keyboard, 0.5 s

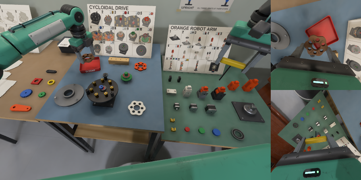R 324 255 324, -1 100 1, -83 -1 56, 71. L -267 396 569, 0 100 -1, 45 0 89, 81. Base. Camera 492, 0 77 64, 100 0 0

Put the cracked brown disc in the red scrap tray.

R> x10 L> a16 f30 w28 e4 x10
